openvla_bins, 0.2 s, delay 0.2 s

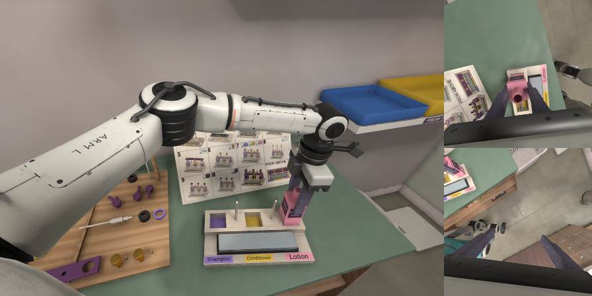R 470 188 68, 0 79 62, 90 27 -34, 128. L 207 151 541, 0 79 62, 3 62 -79, 47. Base. Head 26 38. Camera 576, 0 -79 -62

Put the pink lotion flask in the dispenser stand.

128 128 128 128 128 128 255 128 131 130 128 127 127 83 128 128 128 128 128
